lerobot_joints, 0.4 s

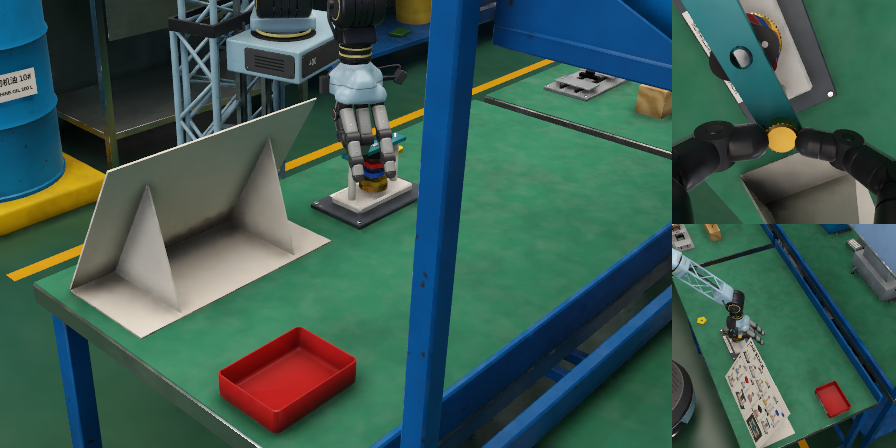R joints 54 29 8 105 -6 45 1, 498 -479 976, 2 -2 -100, 73 -69 3, 19, tips 0 -24 157, 30 112 167, 0 18 159, -30 113 166. Torso joints 484. Base. Camera 1174 -1846 1640, -41 78 -47, 88 47 2
{"j1.pos": 54.0, "j2.pos": 29.1, "j3.pos": 8.4, "j4.pos": 105.0, "j5.pos": -6.1, "j6.pos": 44.8, "j7.pos": 0.9, "grip.pos": 12, "thumb_x.pos": 0.0, "thumb_y.pos": -23.5, "thumb_z.pos": 157.0, "index_x.pos": 30.3, "index_y.pos": 112.3, "index_z.pos": 166.8, "middle_x.pos": 0.0, "middle_y.pos": 18.3, "middle_z.pos": 158.7, "ring_x.pos": -30.3, "ring_y.pos": 112.8, "ring_z.pos": 166.1, "t1.pos": 484.4, "forward.pos": 0.0, "left.pos": 0.0, "turn_left.pos": 0.0}

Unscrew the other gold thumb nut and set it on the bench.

{"j1.pos": 63.6, "j2.pos": 30.6, "j3.pos": 20.1, "j4.pos": 104.4, "j5.pos": -12.2, "j6.pos": 46.0, "j7.pos": -39.0, "grip.pos": 2, "thumb_x.pos": 0.0, "thumb_y.pos": -14.9, "thumb_z.pos": 153.0, "index_x.pos": 30.3, "index_y.pos": 98.9, "index_z.pos": 175.1, "middle_x.pos": 0.0, "middle_y.pos": 5.8, "middle_z.pos": 152.9, "ring_x.pos": -30.3, "ring_y.pos": 99.7, "ring_z.pos": 174.2, "t1.pos": 483.9, "forward.pos": 0.0, "left.pos": 0.0, "turn_left.pos": 0.0}
